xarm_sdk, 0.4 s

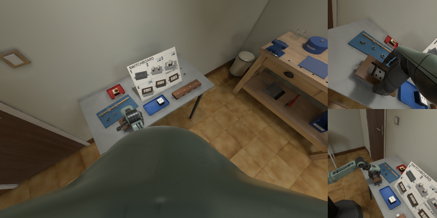R 471 231 70, 0 0 -100, 84 54 0, 55, tips 20 4 149, 20 102 150, 8 54 76, -14 51 67. Base. Camera 96 -2 875, 49 -2 -87, -3 -100 0
arm.set_servo_cartesian([470.8, 231.4, 69.5, 179.8, -0.1, 122.5])
arm.set_gripper_position(407)
arm.move_thumb(19.8, 4.2, 148.6)
arm.move_index(20.3, 102.5, 149.8)
arm.move_middle(8.0, 54.5, 75.7)
arm.move_ring(-14.2, 51.4, 67.4)
base.move(0.0, 0.0, 0.0)

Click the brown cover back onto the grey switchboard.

arm.set_servo_cartesian([472.6, 232.0, 64.5, 180.0, 0.0, 122.4])
arm.set_gripper_position(292)
arm.move_thumb(21.4, 37.5, 145.7)
arm.move_index(23.2, 69.5, 144.7)
arm.move_middle(8.0, 54.1, 76.0)
arm.move_ring(-14.2, 51.4, 67.3)
base.move(0.1, 0.0, 0.0)
